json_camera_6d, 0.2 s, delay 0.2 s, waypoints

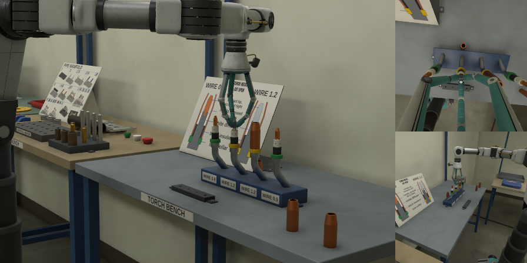R 106 -24 1864, -1 99 17, 20 17 -97, 6, tips 0 -9 198, 8 5 199, -8 5 199. Base. Camera 482, 1 -99 -17
{"arm": {"position": [0.106, -0.024, 1.864], "rotation": [0.980, -0.023, 0.198, 0.199, 0.166, -0.966], "gripper": 0.006, "thumb": [0.000, -0.009, 0.198], "index": [0.008, 0.005, 0.199], "middle": [-0.008, 0.005, 0.199]}, "base": [0.000, 0.000, 0.000]}

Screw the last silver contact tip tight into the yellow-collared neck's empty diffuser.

{"arm": {"position": [0.106, -0.025, 1.864], "rotation": [0.639, 0.134, -0.758, -0.769, 0.103, -0.630], "gripper": 0.008, "thumb": [0.000, 0.005, 0.193], "index": [-0.012, -0.007, 0.190], "middle": [0.011, -0.006, 0.190]}, "base": [0.000, 0.000, 0.000]}
